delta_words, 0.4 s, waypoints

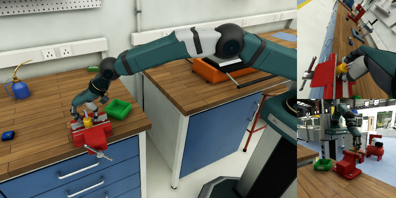R -234 490 545, 0 100 0, -100 0 6, 43, tips 15 18 125, 21 75 125, 4 76 125. Camera 1494, 0 59 81, 100 0 0

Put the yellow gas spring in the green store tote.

R down 10 tipaway 0 close 13t500506500i500493500m500491500
